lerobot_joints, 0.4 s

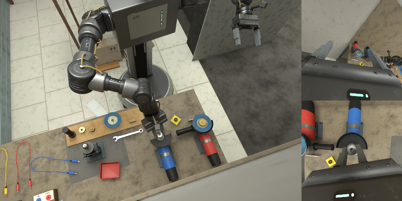R joints 106 23 -111 94 -60 -12 -29, 660 -159 937, 48 8 -87, 17 -99 0, 28. L joints 124 77 -82 143 -67 -17 -17, 493 340 1188, 89 -25 -37, -14 -94 31, 110. Torso joints 668. Base. Camera 877 -285 1873, -39 15 -91, 38 92 -1
{"right_j1.pos": 106.3, "right_j2.pos": 23.3, "right_j3.pos": -111.1, "right_j4.pos": 94.4, "right_j5.pos": -60.3, "right_j6.pos": -11.9, "right_j7.pos": -29.2, "right_grip.pos": 25, "left_j1.pos": 124.1, "left_j2.pos": 76.7, "left_j3.pos": -81.9, "left_j4.pos": 143.3, "left_j5.pos": -67.2, "left_j6.pos": -16.9, "left_j7.pos": -17.4, "left_grip.pos": 100, "t1.pos": 667.6, "forward.pos": 0.0, "left.pos": 0.0, "turn_left.pos": 0.0}

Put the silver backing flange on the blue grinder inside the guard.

{"right_j1.pos": 105.8, "right_j2.pos": 22.5, "right_j3.pos": -111.0, "right_j4.pos": 92.8, "right_j5.pos": -59.7, "right_j6.pos": -11.4, "right_j7.pos": -30.6, "right_grip.pos": 11, "left_j1.pos": 124.1, "left_j2.pos": 76.7, "left_j3.pos": -81.9, "left_j4.pos": 143.2, "left_j5.pos": -67.1, "left_j6.pos": -16.9, "left_j7.pos": -17.5, "left_grip.pos": 100, "t1.pos": 667.6, "forward.pos": 0.0, "left.pos": 0.0, "turn_left.pos": 0.0}
